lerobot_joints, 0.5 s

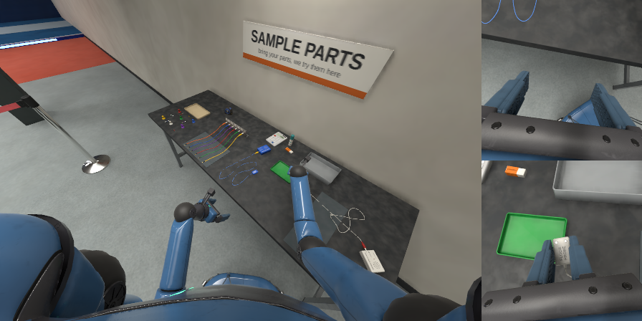R joints -2 21 75 -18 -60 -152, 695 -258 909, 59 -25 -77, -39 -92 0, 25. L joints 4 -18 125 25 -79 138, 421 144 934, 47 -39 -79, -65 -76 0, 93. Torso joints 745. Base. Camera 108 10 1667, 65 7 -76, 11 -99 0
{"right_j1.pos": -1.6, "right_j2.pos": 20.8, "right_j3.pos": 75.4, "right_j4.pos": -17.9, "right_j5.pos": -60.3, "right_j6.pos": -151.6, "right_grip.pos": 26, "left_j1.pos": 3.7, "left_j2.pos": -18.1, "left_j3.pos": 125.4, "left_j4.pos": 25.5, "left_j5.pos": -79.4, "left_j6.pos": 137.7, "left_grip.pos": 99, "t1.pos": 744.8, "forward.pos": 0.0, "left.pos": 0.0, "turn_left.pos": 0.0}

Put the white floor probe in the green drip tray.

{"right_j1.pos": -1.5, "right_j2.pos": 20.7, "right_j3.pos": 75.7, "right_j4.pos": -17.8, "right_j5.pos": -60.4, "right_j6.pos": -151.7, "right_grip.pos": 0, "left_j1.pos": 3.5, "left_j2.pos": -18.3, "left_j3.pos": 125.6, "left_j4.pos": 25.3, "left_j5.pos": -79.3, "left_j6.pos": 137.8, "left_grip.pos": 99, "t1.pos": 744.8, "forward.pos": 68.2, "left.pos": 59.4, "turn_left.pos": -3.1}
